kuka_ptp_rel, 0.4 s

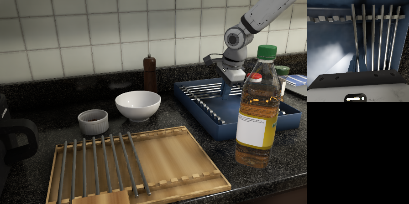R joints -22 45 89 -11 32 -58, 677 220 948, 26 0 -96, 96 -3 26, 7. Torso joints 569. Base. Camera -90 693 1294, 89 -24 -39, -28 -96 -3

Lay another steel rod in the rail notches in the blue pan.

PTP_REL {A1 0.00, A2 -0.02, A3 0.02, A4 -0.06, A5 0.00, A6 0.05}
GRIP(22.1)
